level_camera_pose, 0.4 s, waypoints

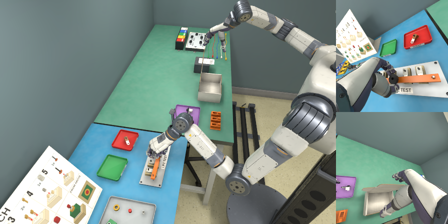R 246 512 1074, 0 100 0, -76 0 66, 96, tips 15 -12 123, 21 106 124, 4 106 125, -13 107 122, -28 104 102. L -41 823 617, 1 100 1, 97 -1 24, 36, tips 15 -21 124, 24 -72 126, 7 -72 125, -10 -40 64, -22 -39 59. Camera 886, 0 67 74, 100 0 0
R562628518500600500424500566096t500500500i500500500m500500500r500500500l500500500 L490706404501600501597499524036t500500500i500500500m500500500r500500500l500500500

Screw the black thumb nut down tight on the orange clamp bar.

R561628518500600500424500565096 L489705404499600500539500592036r500500501l500500501
